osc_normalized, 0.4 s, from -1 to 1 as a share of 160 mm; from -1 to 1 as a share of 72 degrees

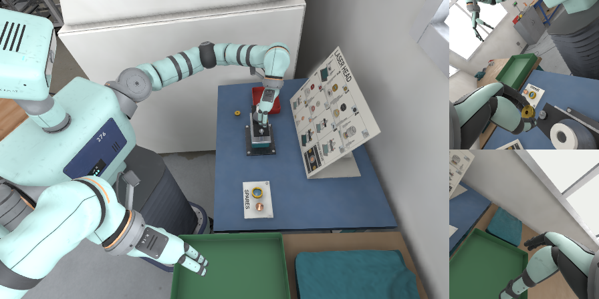R 480 -138 351, 0 0 -100, 100 0 0, 81, tips 13 -10 103, 18 89 104, 3 90 105. L 479 360 195, -1 0 -100, -11 99 0, 21, tips 13 -23 104, 18 -57 105, 4 -56 105. Base. Camera 636 -160 801, -32 48 -82, 91 41 -11

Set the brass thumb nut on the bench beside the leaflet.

[0.002, 0.001, -0.001, 0.000, 0.000, 0.000, -1.00, 0.000, 0.000, 0.000, 0.000, 0.000, 0.000, 0.000, 0.000, 0.000, 0.073, 0.113, 0.045, -0.004, 0.002, -0.655, 0.84, 0.000, 0.000, 0.000, 0.000, 0.000, 0.000, 0.000, 0.000, 0.000, 0.000, 0.000, 0.000]
